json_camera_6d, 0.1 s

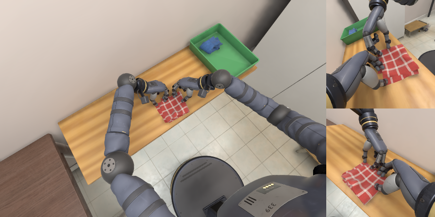R 77 -53 778, -27 58 77, -77 -61 19, 28, tips 15 25 125, 24 68 125, 6 69 125, -10 41 66, -21 39 60. L -4 -39 795, 21 55 81, -83 54 -15, 31, tips 14 -13 124, 21 -58 125, 2 -60 125, -9 -40 66, -21 -39 60. Base. Camera 751, -1 -34 -94
{"right": {"position": [0.077, -0.053, 0.778], "rotation": [-0.577, 0.540, -0.612, -0.770, -0.609, 0.188], "gripper": 0.028, "thumb": [0.015, 0.025, 0.125], "index": [0.024, 0.068, 0.125], "middle": [0.006, 0.069, 0.125], "ring": [-0.010, 0.041, 0.066], "little": [-0.021, 0.039, 0.060]}, "left": {"position": [-0.004, -0.039, 0.795], "rotation": [0.515, 0.644, -0.565, -0.831, 0.537, -0.146], "gripper": 0.031, "thumb": [0.014, -0.013, 0.124], "index": [0.021, -0.058, 0.125], "middle": [0.002, -0.060, 0.125], "ring": [-0.009, -0.040, 0.066], "little": [-0.021, -0.039, 0.060]}, "base": [0.000, 0.000, 0.000]}

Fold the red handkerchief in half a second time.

{"right": {"position": [0.077, -0.054, 0.779], "rotation": [-0.577, 0.540, -0.613, -0.770, -0.609, 0.189], "gripper": 0.028, "thumb": [0.015, 0.025, 0.124], "index": [0.024, 0.068, 0.125], "middle": [0.006, 0.069, 0.125], "ring": [-0.010, 0.041, 0.066], "little": [-0.021, 0.039, 0.060]}, "left": {"position": [-0.004, -0.039, 0.799], "rotation": [0.515, 0.642, -0.568, -0.831, 0.536, -0.149], "gripper": 0.027, "thumb": [0.014, -0.018, 0.124], "index": [0.021, -0.057, 0.125], "middle": [0.000, -0.060, 0.127], "ring": [-0.009, -0.040, 0.066], "little": [-0.021, -0.039, 0.059]}, "base": [0.000, 0.000, -0.001]}
